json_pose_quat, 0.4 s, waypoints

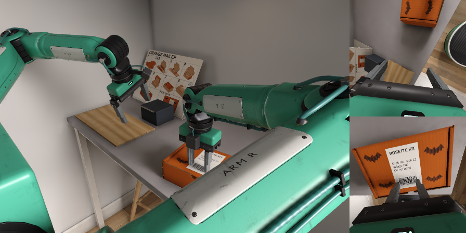R 565 -25 87, 1 0 -100, 16 -99 0, 44. L 528 224 203, 32 6 -95, -93 -16 -32, 110. Base. Camera 122 -395 525, 62 65 -44, 72 -69 -2
{"right": {"position": [0.565, -0.025, 0.087], "rotation": [0.001, -0.997, -0.079, -0.004], "gripper": 0.044}, "left": {"position": [0.528, 0.224, 0.203], "rotation": [0.127, -0.753, 0.637, -0.102], "gripper": 0.110}, "base": [0.000, 0.000, 0.000]}

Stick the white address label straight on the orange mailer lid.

{"right": {"position": [0.564, -0.085, 0.141], "rotation": [0.061, -0.995, -0.078, 0.000], "gripper": 0.071}, "left": {"position": [0.526, 0.223, 0.204], "rotation": [0.128, -0.753, 0.637, -0.103]}}
